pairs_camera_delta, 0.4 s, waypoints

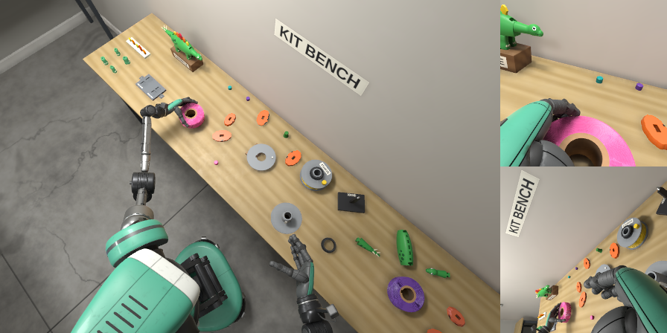R 103 254 800, -73 -65 22, 61 -47 64, 96, tips 15 -12 123, 21 106 124, 4 106 125, -13 107 122, -28 104 102. L -297 -269 1356, 70 40 60, -23 91 -34, 96, tips 16 24 117, 21 -114 120, 4 -114 120, -13 -112 119, -28 -108 100. Base. Camera 1228, -1 -36 -93

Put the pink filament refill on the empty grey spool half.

R: position x=+1 y=+0 z=+0 | L: position x=+0 y=+0 z=+0 rotation rx=+0.0 ry=-0.1 rz=+0.0 thumb thumb_x=-2 thumb_y=-24 thumb_z=+7 index index_x=-2 index_y=+18 index_z=+5 middle middle_x=+2 middle_y=+11 middle_z=+2 ring ring_x=+2 ring_y=+10 ring_z=+3 little little_x=+0 little_y=+0 little_z=+0 | base forward=-15 left=-107 turn_left=+5.6
